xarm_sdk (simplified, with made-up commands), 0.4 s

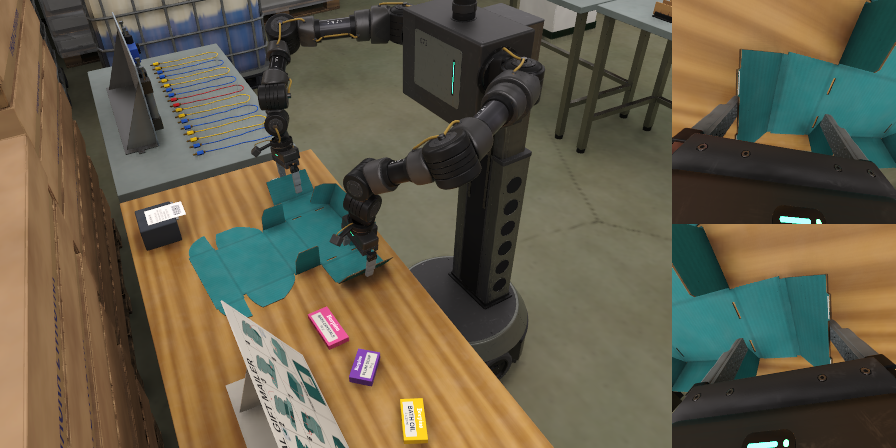R 529 -217 67, -1 19 -98, 2 -98 -19, 110. L 520 203 66, 0 -20 -98, 2 -98 20, 110. Base. Camera 1062 1253 1117, -33 -71 -62, -88 47 -7
right.set_servo_cartesian([529.0, -216.7, 67.4, -168.9, 0.2, 1.2])
right.set_gripper_position(850)
left.set_servo_cartesian([520.0, 202.8, 65.9, 168.7, 0.0, 1.2])
left.set_gripper_position(850)
base.move(0.0, 0.0, 0.0)

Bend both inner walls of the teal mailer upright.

right.set_servo_cartesian([528.0, -160.1, 72.5, -169.2, 0.1, 1.1])
left.set_servo_cartesian([521.8, 145.4, 71.8, 169.2, 0.1, 1.2])
base.move(0.1, 0.0, 0.0)
